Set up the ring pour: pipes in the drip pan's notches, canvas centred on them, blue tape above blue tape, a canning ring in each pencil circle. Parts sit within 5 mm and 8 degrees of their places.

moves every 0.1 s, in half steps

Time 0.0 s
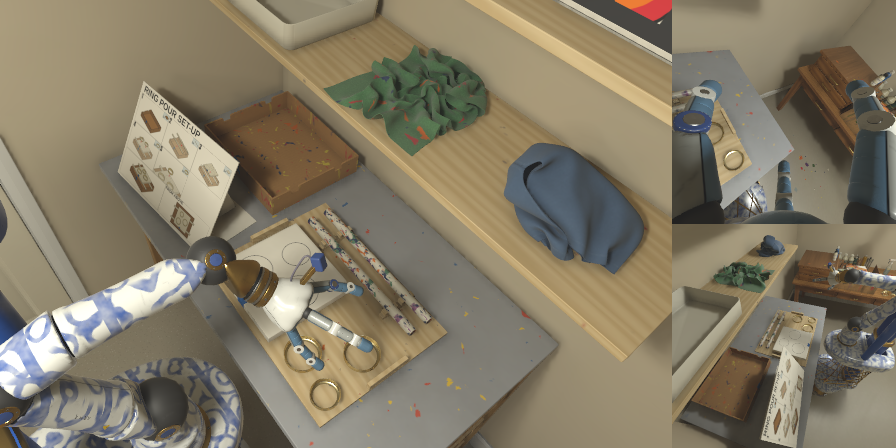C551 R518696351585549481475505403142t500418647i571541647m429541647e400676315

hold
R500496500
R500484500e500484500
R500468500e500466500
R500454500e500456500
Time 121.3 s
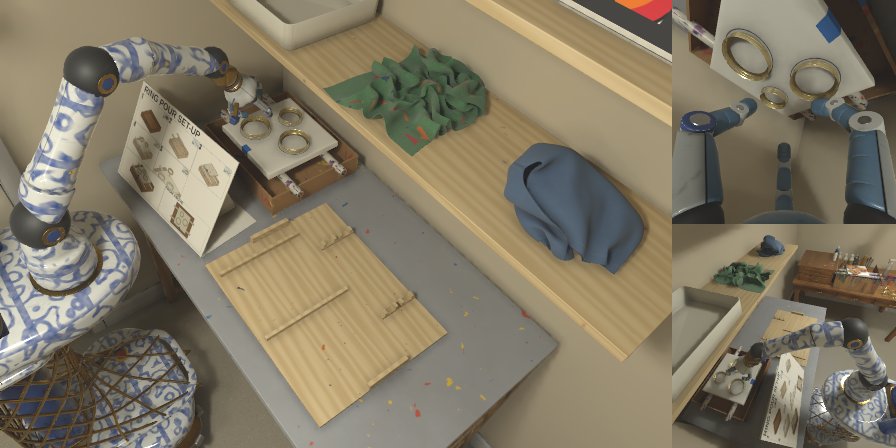C551 R462738545535583543422500563069t500457647i537521646m463521646e396654458

R496466436
R498476454
R499486475500500502500
hold
hold
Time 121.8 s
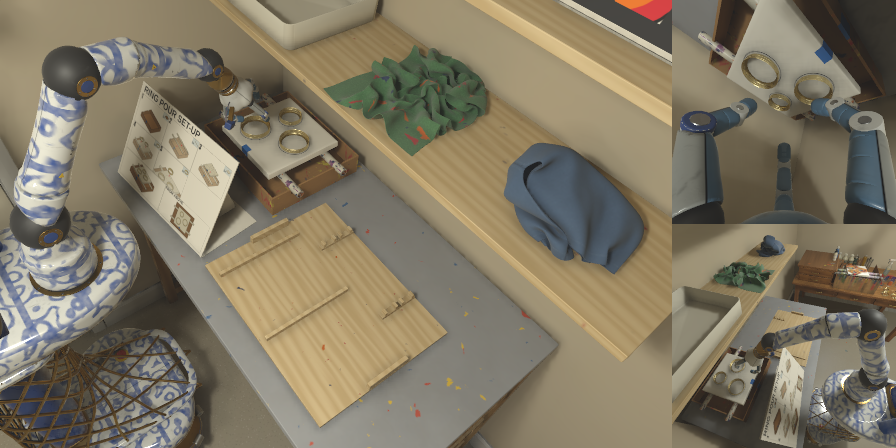C551 R461733535534584543422500563069t500457647i537521646m463521646e393649450

R502500500
hold
R500498498
hold
hold
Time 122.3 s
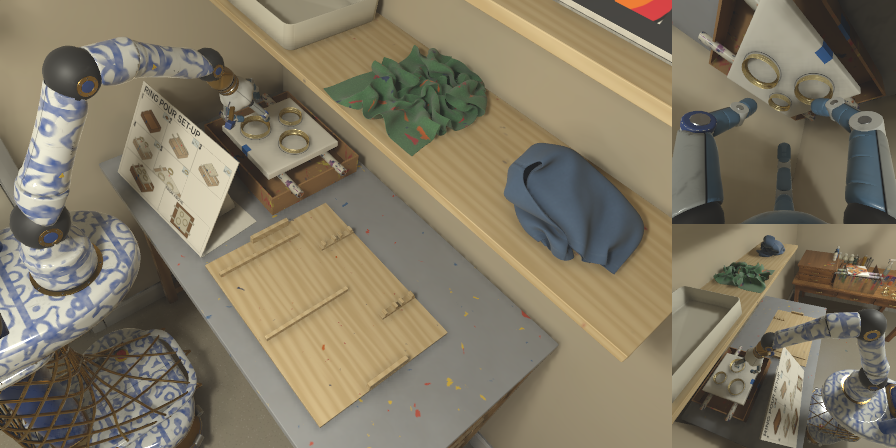C551 R461733535534584543422500563069t500457647i537521646m463521646e393649450

hold
hold
hold
hold
hold
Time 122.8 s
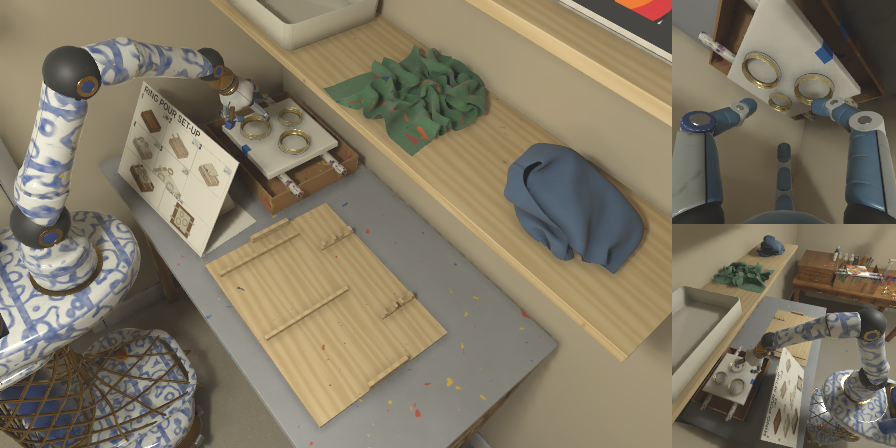C551 R461733535534584543422500563069t500457647i537521646m463521646e393649450

done
